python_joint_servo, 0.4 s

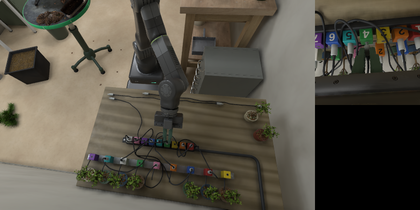R joints -31 26 88 -44 32 63, 647 202 69, 71 0 -70, 1 100 0, 8. Torso joints 254. Base. Camera 784 221 740, -40 -11 -91, -11 99 -7
arm.servo_j([-0.541, 0.462, 1.542, -0.766, 0.562, 1.093])
arm.gripper.move(0.008)
torso.move(0.254)
base.move(0.000, 0.000, 0.000)

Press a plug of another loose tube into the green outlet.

arm.servo_j([-0.535, 0.488, 1.567, -0.806, 0.530, 1.142])
arm.gripper.move(0.000)
